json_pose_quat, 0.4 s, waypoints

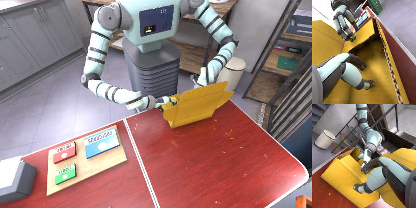R 464 -104 71, 7 39 -92, 14 91 40, 41, tips 13 13 104, 18 66 105, 4 67 105. L 476 14 15, 1 0 -100, -39 92 -1, 40, tips 12 -13 104, 18 -66 105, 3 -66 105. Base. Camera 875 -333 636, -62 24 -75, 41 91 -5
{"right": {"position": [0.464, -0.104, 0.071], "rotation": [0.019, 0.076, 0.976, 0.203], "gripper": 0.041, "thumb": [0.013, 0.013, 0.104], "index": [0.018, 0.066, 0.105], "middle": [0.004, 0.067, 0.105]}, "left": {"position": [0.476, 0.014, 0.015], "rotation": [0.003, -0.200, 0.980, -0.002], "gripper": 0.040, "thumb": [0.012, -0.013, 0.104], "index": [0.018, -0.066, 0.105], "middle": [0.003, -0.066, 0.105]}, "base": [0.000, 0.000, 0.000]}

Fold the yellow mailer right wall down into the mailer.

{"right": {"position": [0.466, -0.101, 0.057], "rotation": [0.002, 0.078, 0.995, 0.059], "gripper": 0.040, "middle": [0.003, 0.067, 0.105]}, "left": {"position": [0.476, 0.016, 0.007], "rotation": [0.001, -0.201, 0.980, 0.001], "thumb": [0.013, -0.014, 0.104], "index": [0.018, -0.067, 0.105], "middle": [0.002, -0.067, 0.106]}}
